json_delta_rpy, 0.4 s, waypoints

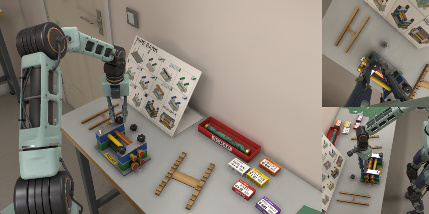R 502 286 121, -1 0 -100, 72 -70 -1, 29. Base. Camera -140 -493 974, 59 51 -63, 66 -75 0

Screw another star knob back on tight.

{"arm": {"position": {"x": -0.7, "y": 0.8, "z": 1.0}, "rotation": {"roll": 0.0, "pitch": 0.0, "yaw": -0.5}, "grip": 0.33}, "base": {"forward": 0.0, "left": 0.2, "turn_left": 0.0}}
